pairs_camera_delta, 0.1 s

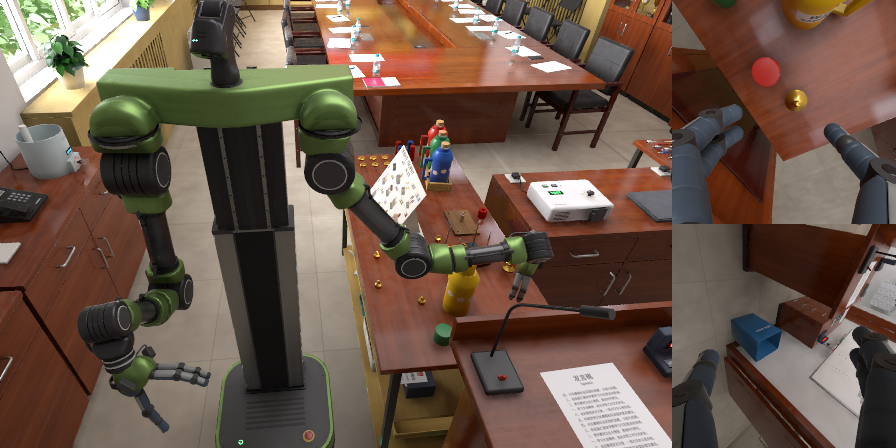R -326 378 901, 77 59 24, 63 -76 -16, 126, tips 0 -75 146, 12 74 147, -12 74 147. L 585 201 1362, -1 78 62, 46 -55 70, 80, tips 0 49 146, 12 -48 147, -12 -48 147. Base. Camera 1217, 1 -78 -62

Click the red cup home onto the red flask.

R: position x=+0 y=+0 z=+0 | L: position x=-31 y=+53 z=+21 rotation rx=+0.1 ry=-3.6 rz=-2.8 grip=+1 thumb thumb_x=+0 thumb_y=+0 thumb_z=+0 index index_x=+0 index_y=+0 index_z=+0 middle middle_x=+0 middle_y=-1 middle_z=+0 | base forward=+0 left=+0 turn_left=+0.0
